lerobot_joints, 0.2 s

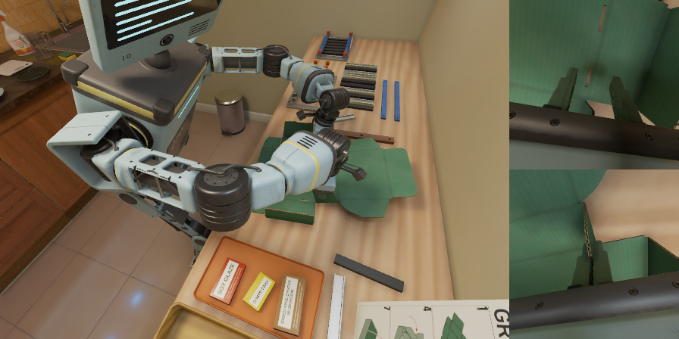R joints 125 23 -107 79 99 -76 56, 591 -128 55, 4 1 -100, -3 -100 -2, 2. L joints 111 18 -90 70 -82 96 -130, 547 107 38, -27 0 -96, 3 100 -1, 44. Torso joints 407. Base. Camera 503 -587 677, -17 64 -75, 98 18 -7
{"right_j1.pos": 124.5, "right_j2.pos": 22.9, "right_j3.pos": -107.4, "right_j4.pos": 78.5, "right_j5.pos": 98.8, "right_j6.pos": -75.6, "right_j7.pos": 55.7, "right_grip.pos": 2, "left_j1.pos": 111.4, "left_j2.pos": 18.4, "left_j3.pos": -90.0, "left_j4.pos": 69.6, "left_j5.pos": -81.9, "left_j6.pos": 96.3, "left_j7.pos": -129.9, "left_grip.pos": 40, "t1.pos": 406.6, "forward.pos": 0.0, "left.pos": 0.0, "turn_left.pos": 0.0}

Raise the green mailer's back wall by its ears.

{"right_j1.pos": 127.8, "right_j2.pos": 26.2, "right_j3.pos": -111.1, "right_j4.pos": 90.2, "right_j5.pos": 90.0, "right_j6.pos": -68.5, "right_j7.pos": 65.9, "right_grip.pos": 0, "left_j1.pos": 111.4, "left_j2.pos": 18.3, "left_j3.pos": -90.0, "left_j4.pos": 69.5, "left_j5.pos": -81.9, "left_j6.pos": 96.3, "left_j7.pos": -129.9, "left_grip.pos": 40, "t1.pos": 406.6, "forward.pos": 0.1, "left.pos": 0.1, "turn_left.pos": 0.0}
